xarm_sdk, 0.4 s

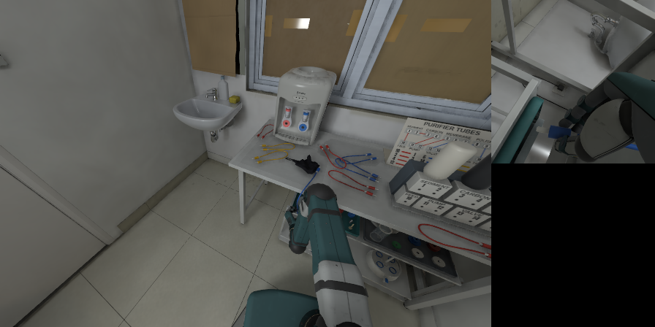R 616 -5 528, 79 -55 -28, 59 80 11, 9, tips 14 32 125, 22 56 127, 4 55 125. Base. Camera 22 190 1397, 73 15 -66, 20 -98 0
arm.set_servo_cartesian([616.3, -4.7, 527.7, 159.0, 72.5, 123.2])
arm.set_gripper_position(78)
arm.move_thumb(14.0, 31.8, 125.0)
arm.move_index(21.7, 55.9, 126.7)
arm.move_middle(3.8, 55.4, 125.4)
base.move(0.0, 0.0, 0.0)

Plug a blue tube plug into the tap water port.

arm.set_servo_cartesian([569.6, 1.0, 554.8, 161.6, 66.1, 125.4])
arm.set_gripper_position(0)
arm.move_thumb(16.7, 46.0, 120.8)
arm.move_index(20.7, 44.9, 122.6)
arm.move_middle(4.4, 51.4, 123.9)
